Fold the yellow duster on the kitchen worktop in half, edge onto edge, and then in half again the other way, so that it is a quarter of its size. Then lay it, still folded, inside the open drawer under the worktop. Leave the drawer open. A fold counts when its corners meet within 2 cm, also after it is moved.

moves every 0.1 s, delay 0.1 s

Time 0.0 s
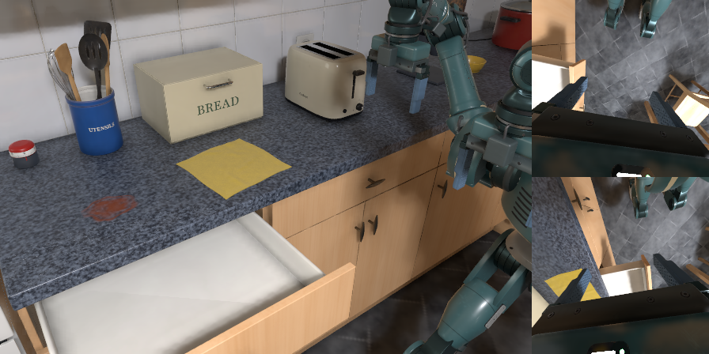C532 R566592467500600500557499418110e608565522 L587600387500600500557500418110e649560348

hold
R500497500 L500498500
R500491500e500491500 L500491500e500491500
R500483500e500482500 L500483500e500482500
R500477500e500478500 L500477500e500478500
R500474500e500477498 L500474500e500478502
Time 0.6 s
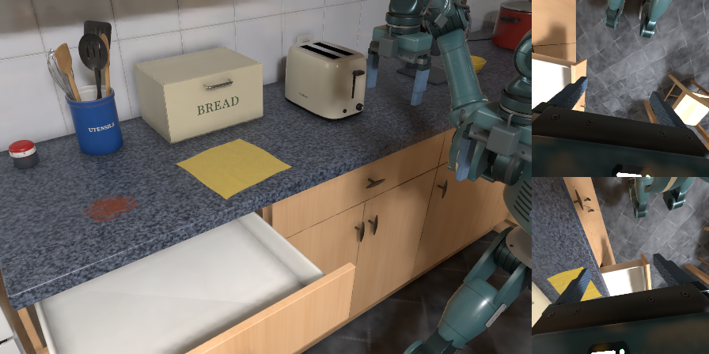C532 R566585467500600500557500418110e608559522 L587593387500600500557500418110e649554348

R500477500e500478499 L500476500e500479501
R500479500e500479500 L500479500e500480500
R500480500e500480500 L500480500e500480500
R500481500e500481501 L500481500e500480500
R500485500e500482502 L500484500e500480498
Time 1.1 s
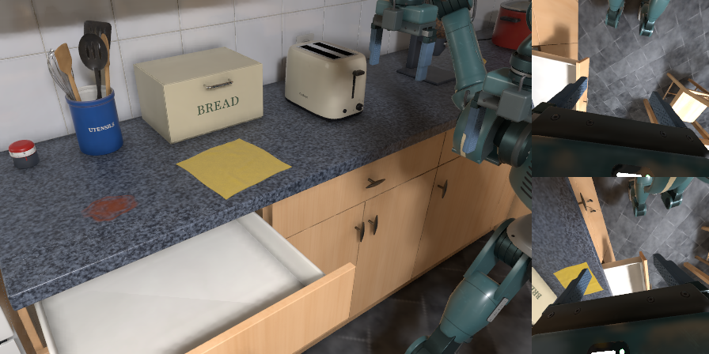C532 R566573467500600500557500418110e608547521 L587581387500600500557500418110e649542349

R500491500e500487503 L500491500e500485498
L500498500
hold
hold
hold
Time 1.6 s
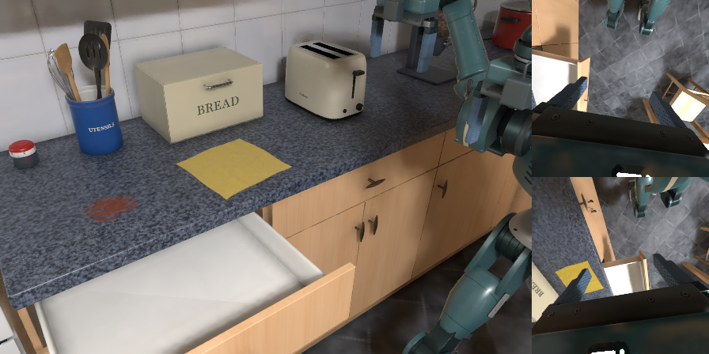C532 R566571467500600500557499418110e608544522 L587579387500600500557500418110e649539348

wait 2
R499501498498500500500
R499502496496501500500
R498503493494502499500
R497503490491502499500e500503503
R496503486488502499500e501504505
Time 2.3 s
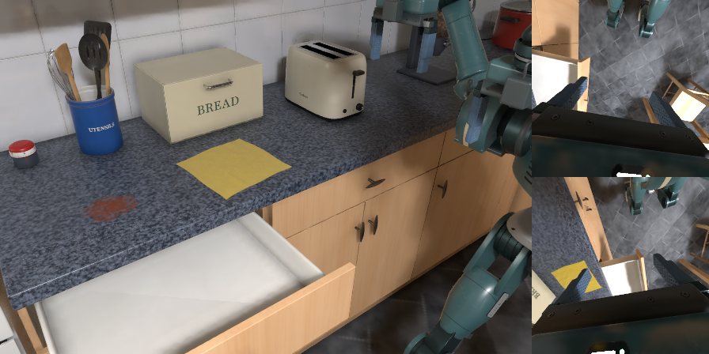C532 R566572465501600494556495417110e608545523 L587579387500600500557500418110e649539348

R496503484486504498500e499506507
R496503481483505497500e497509508
R494501478481506497500e497511509
R493498475479507496500e497511509
R493494474476508494500e496512510
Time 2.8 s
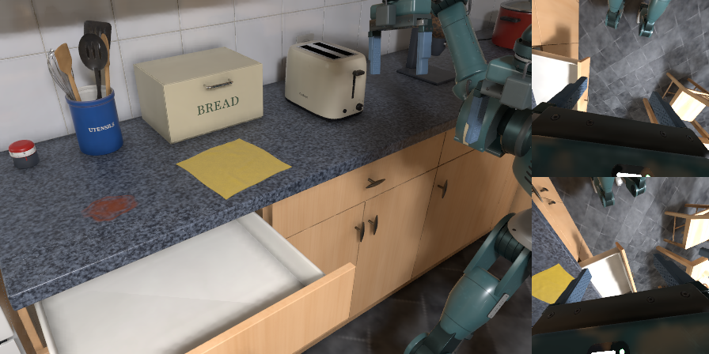C532 R563573456504594466548469418110e607549527 L587579387500600500557500418110e649539348

R491490473474509493500e496515512
R489487473473511492500e495516511
R486482474471513490500e494517511
R483477476470514487500e493518511
R480475480469515485500e492519511
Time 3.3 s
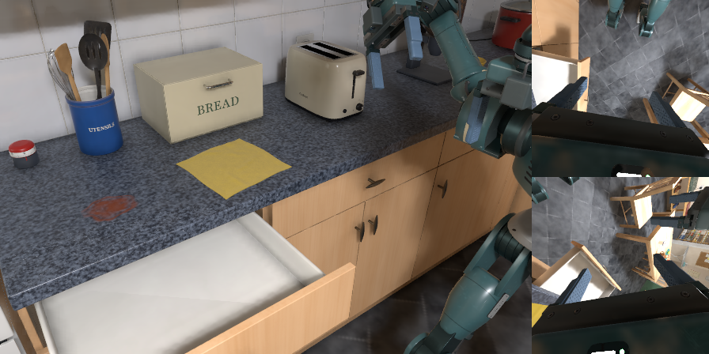C532 R558567441505566425526427437110e604557532 L587579387500600500557500418110e649539348

R475473485468516483500e492520510
R470471490468517480500e491521510
R464472496468518477500e489522508
R458476502468518475500e489522507
R454483508469519472500
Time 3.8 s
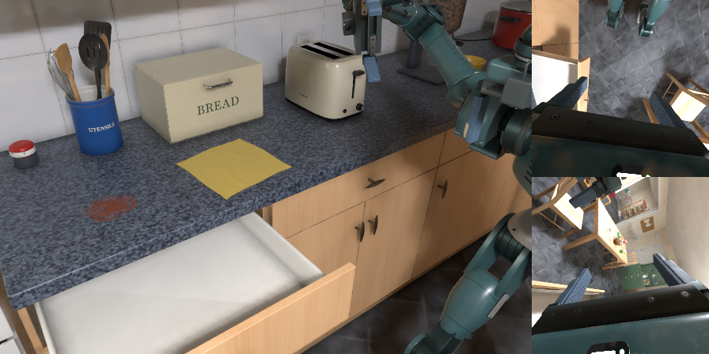C532 R543552433492513401480403489110e599567537 L587579387500600500557500418110e649538348

R451492512471519469500
R448502516472519468500
R446513518474519465500
R447524520475519463500
R450534521476519462500
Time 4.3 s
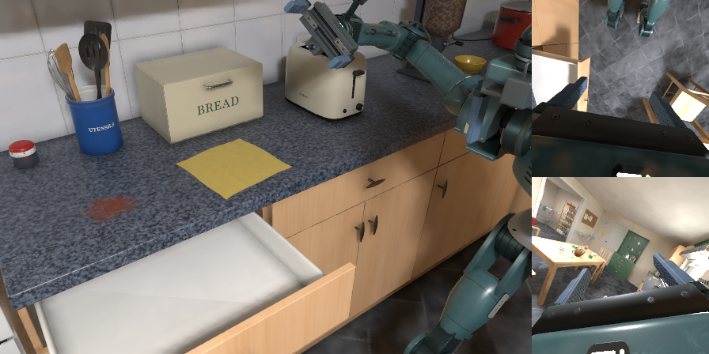C532 R516550439454479414437440549110e592580540 L587579387500600500557500418110e649539348

R454542522477519460500e486521499
R459548523477519459500
R465552523477519458500
R471551524476520458500e485517495
R477550525475521459500e485517494
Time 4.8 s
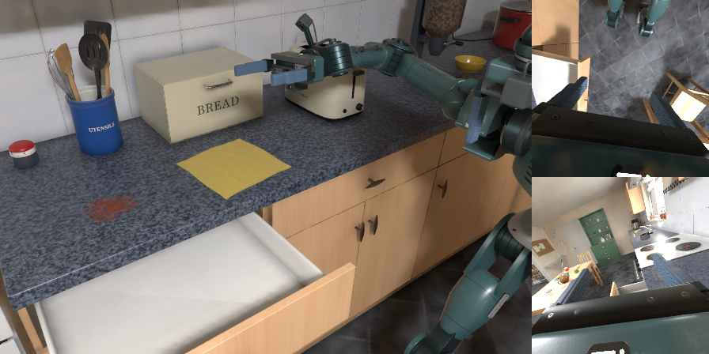C532 R492573451417499444445520581110e584590539 L587579387500600500557500418110e649539348

R484548525474522460500e486514494
R491545524474523462500e487511493
R497540522476524464500
R503538521478525465500
R508534521481525467500
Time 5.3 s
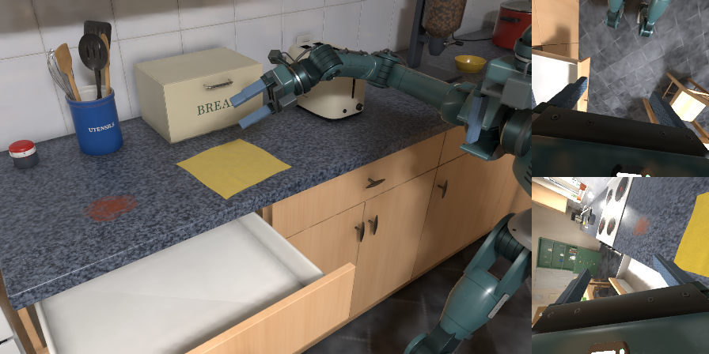C532 R485599463416545469516574565110e577597535 L587579387500600500557500418110e649539348

R512531520485524470500
R515528519489522472500
R518525518493520474500
R520522517496518476500
R520519517498516479500e495500496
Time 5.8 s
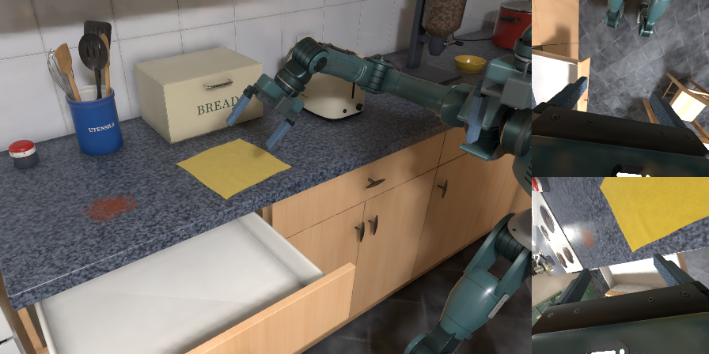C532 R491615474442580486576560526110e572600531 L587579387500600500557500418110e649539348

R519516517500514481500e497499497
R519513516501512482500e496499497 Le500499499
R518511513502510484500
R515507511502508487500
R513506509502506489500
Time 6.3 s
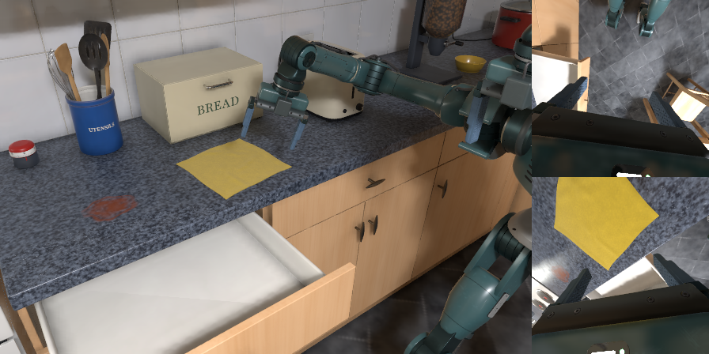C532 R502623482471596497596529503110e570600530 L587579387500600500557500418110e649538348

R511504508501505492500
R509503506501504494500
R506502504501503496500
R502501501501501498500
hold
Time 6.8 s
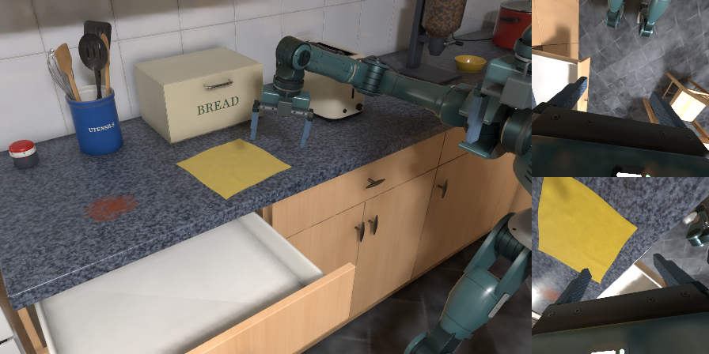C532 R507625486485599501599515495110e570600529 L587579387500600500557500418110e649538348

R500500500
hold
hold
R502503504500500498484
R504506508499500496469
R504507510499500496500
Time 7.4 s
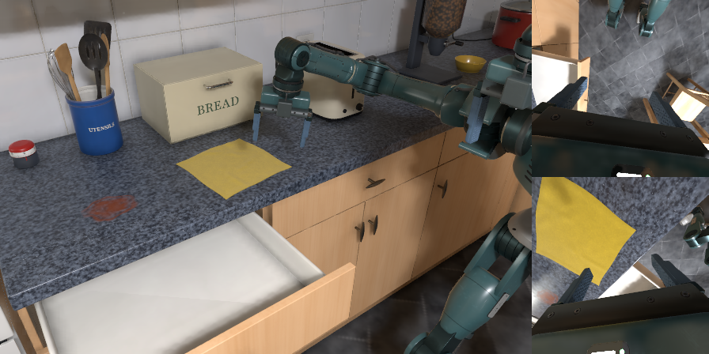C532 R508626488488599502599512495100e570600529 L587579387500600500557500418110e649538348

R504507509499501496468
R504508509499501496500
R505510509500500496470
R505512510500500496500
R504513509499500496473
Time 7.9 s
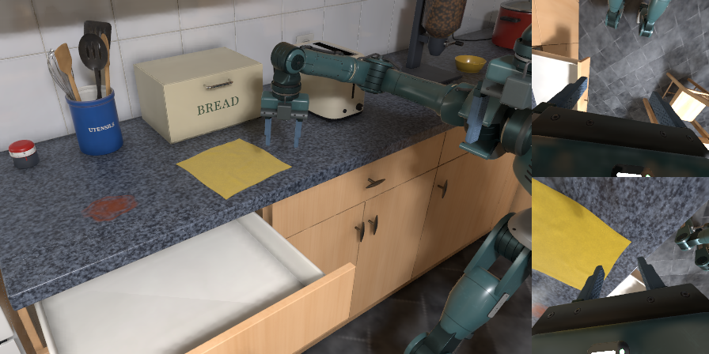C532 R510631493496600501600504494055e572599531 L587579387500600500557500418110e649538348

R504518509499500496500
R504524509500500497490
R503529506500500498500
R501528502
R500518500
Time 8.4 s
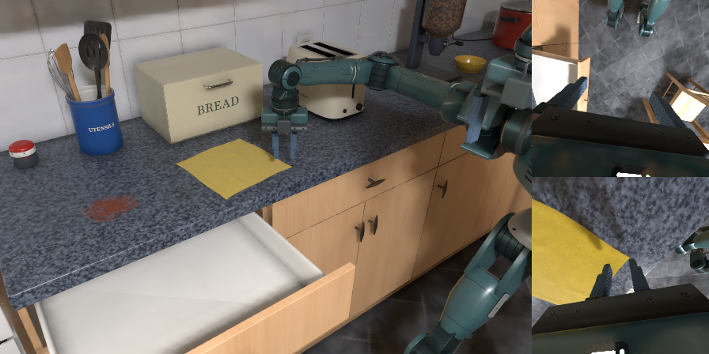C532 R512644497502600500600498494031e576598534 L587579387500600500557500418110e649538348

hold
R500500500
hold
R500500500
R500502499
R500504499
R500506500
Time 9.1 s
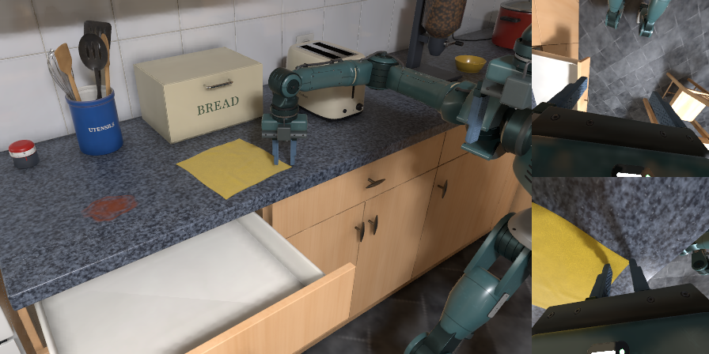C532 R512647496501600500600499494031e576598534 L587579387500600500557500418110e649538348

R500506500
R500506500
R500506500
R500500500
hold
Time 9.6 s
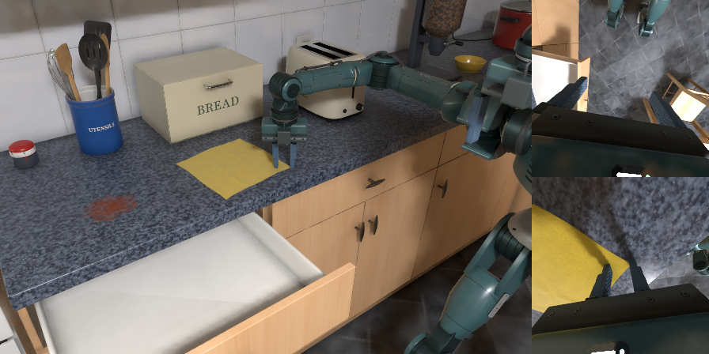C532 R512649496501600500600499494031e577597535 L587579387500600500557500418110e649538348

hold
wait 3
R500502500
R500503500
hold
hold
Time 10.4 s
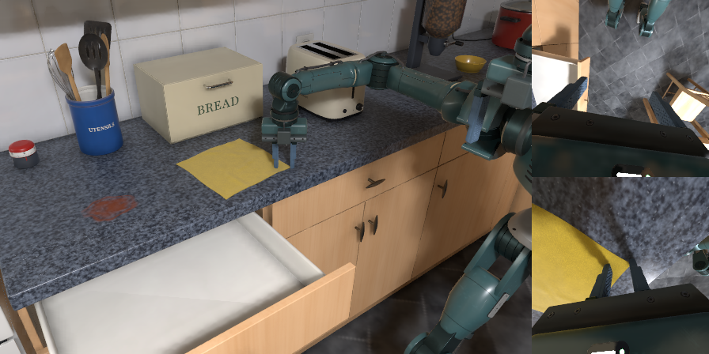C532 R512649496501600500600499494031e577597535 L587579387500600500557500418110e649538348

R501503500501500500490
R502503500501500500490
R503503500500499499490
R503503500500499499490
R503503500500500499490
R503503500500500499491
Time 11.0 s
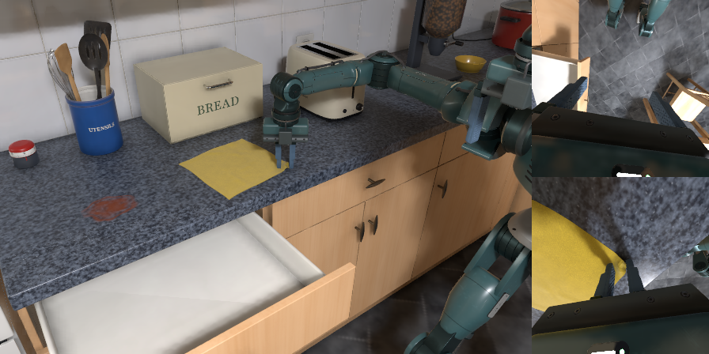C532 R513649496501600500600499495019e577597535 L587579387500600500557500418110e649538348

R503503500500500499494
R503503500500500499495
hold
R501502501
hold
hold
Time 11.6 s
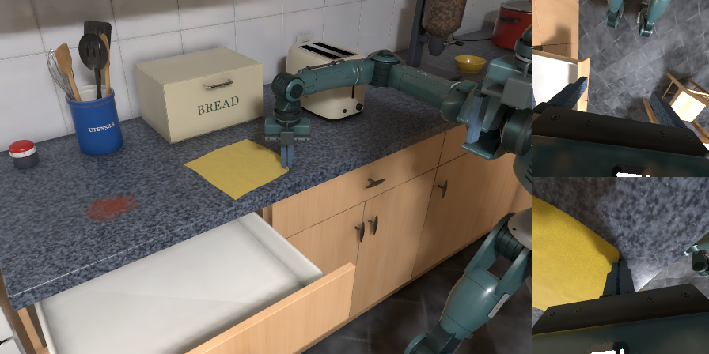C532 R514649496501600500600499494003e578597535 L587579387500600500557500418110e649538348

R512497500500501500500
R521491499500503500500
R514486501500509500500
R500485504500515500500
R493488506500517500500
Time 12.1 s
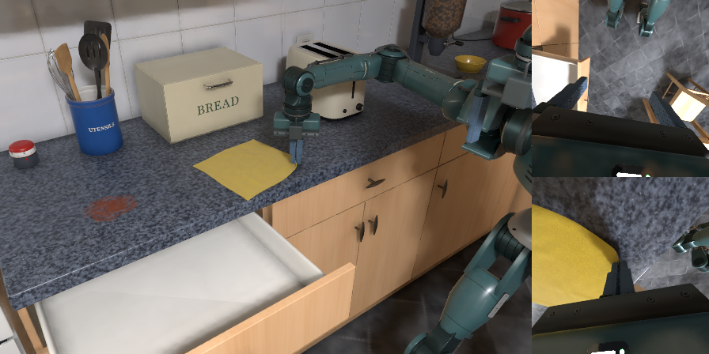C532 R519645497501600500599499485003e582594538 L587579387500600500557500418110e649538348

R492490506500517500500
R492490506500518500500
R491490507500518500500
R490491509501518500500
R489491510501518501500
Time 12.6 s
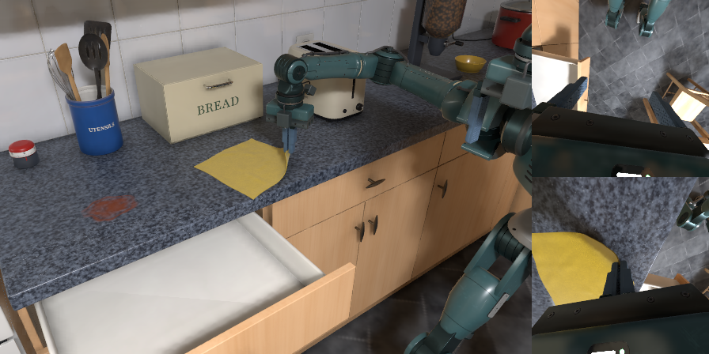C532 R515639500501600500588499453003e580595537 L587579387500600500557500418110e649538348

R488491511500518502500
R487491512500518502500
R486493513501517502500
R486495513501517502500
R486497513500518502500
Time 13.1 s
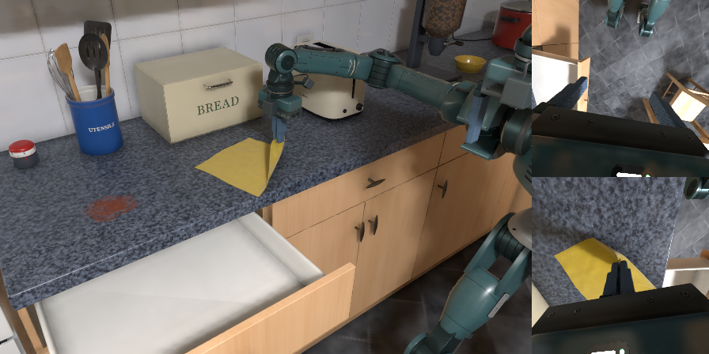C532 R508635507498600501568502427003e577597535 L587579387500600500557500418110e649538348

R487499513500518501500
R488502514499518499500
R488504513499517499500
R488505514500517499500
R489506513500517498500
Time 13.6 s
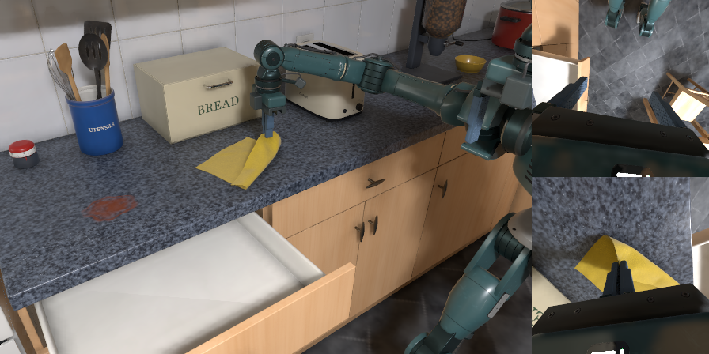C532 R500635514499600500540501408003e572599532 L587579387500600500557500418110e649538348

R489508514499518499500
R489510515500518500500
R490514515500518500500
R491517513500516500500
R494512508501510500500
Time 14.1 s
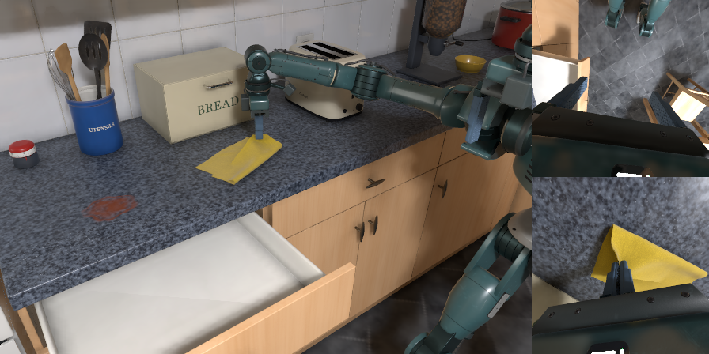C532 R494641521501600499507499400003e568602528 L587579387500600500557500418110e649538348

R498504504
hold
R500500500
hold
R498500501500499501500
R491501508500495503500
